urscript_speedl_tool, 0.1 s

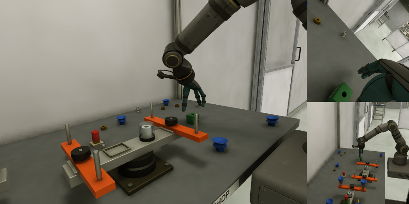R 138 180 643, 0 100 -1, 78 0 62, 81, tips 13 -10 103, 18 89 104, 3 89 106. Base. Camera 247, -1 23 97, 100 6 0

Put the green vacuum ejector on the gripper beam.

speedl(in_tool([0.000, 0.000, 0.000, 0.00, 0.00, 0.00]), a=5)
rq_move(0)
set_thumb([0.000, 0.000, 0.000])
set_index([0.000, 0.000, 0.000])
set_middle([0.000, 0.000, 0.000])
set_base([0.000, 0.000, 0.00])
